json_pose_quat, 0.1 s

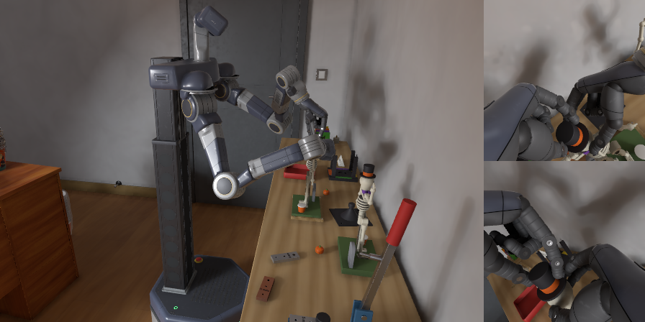R 496 -113 264, -39 83 -41, 91 42 0, 30, tips 15 24 124, 23 69 125, 6 67 125, -10 43 56, -22 42 51. L 494 -109 311, 0 -3 -100, -100 8 -1, 5, tips -2 -32 124, 31 -60 126, 7 -45 70, -10 -41 62, -21 -40 56. Base. Camera 434 -1328 648, -16 92 -35, 98 18 1
{"right": {"position": [0.496, -0.113, 0.264], "rotation": [0.458, -0.450, -0.709, -0.292], "gripper": 0.030, "thumb": [0.015, 0.024, 0.124], "index": [0.023, 0.069, 0.125], "middle": [0.006, 0.067, 0.125], "ring": [-0.010, 0.043, 0.056], "little": [-0.022, 0.042, 0.051]}, "left": {"position": [0.494, -0.109, 0.311], "rotation": [0.007, 0.678, -0.735, 0.011], "gripper": 0.005, "thumb": [-0.002, -0.032, 0.124], "index": [0.031, -0.060, 0.126], "middle": [0.007, -0.045, 0.070], "ring": [-0.010, -0.041, 0.062], "little": [-0.021, -0.040, 0.056]}, "base": [0.000, 0.000, 0.000]}

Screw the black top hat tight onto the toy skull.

{"right": {"gripper": 0.015, "thumb": [0.018, 0.058, 0.111], "index": [0.021, 0.048, 0.118], "middle": [0.005, 0.052, 0.118]}, "left": {"position": [0.494, -0.109, 0.310], "gripper": 0.011, "thumb": [0.000, -0.027, 0.124], "index": [0.028, -0.066, 0.126], "middle": [0.007, -0.045, 0.069]}}
